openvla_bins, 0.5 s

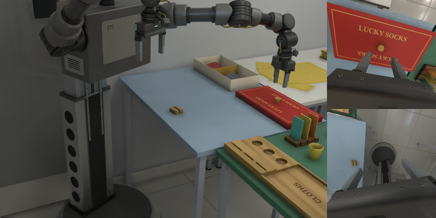R -47 -203 1442, -3 90 43, -64 32 -70, 110. L 559 -126 1881, -2 90 43, 43 40 -81, 55. Base. Camera 822, 3 -90 -43

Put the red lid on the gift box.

128 128 128 128 128 128 255 126 176 151 128 128 128 128 128 128 128
